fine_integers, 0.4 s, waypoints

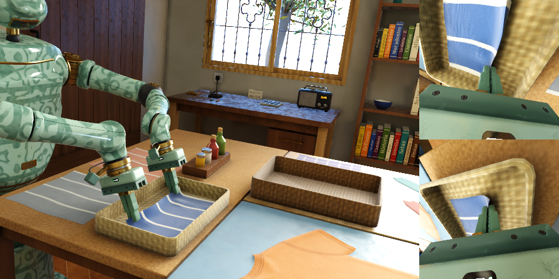R 631 -98 33, 38 1 -92, -92 -1 -38, 2. L 629 118 31, 36 0 -93, -93 -1 -36, 2. Base. Camera 1152 -874 505, -38 89 -26, 91 41 8
63124,-9790,3275,-20176,19922,-3897,197,62884,11767,3077,-20238,20130,-3823,204,0,0,0

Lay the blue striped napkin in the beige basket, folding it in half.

62942,-9827,5159,-20175,19916,-3904,1997,62787,11738,4963,-20245,20136,-3821,2637,-2,4,1
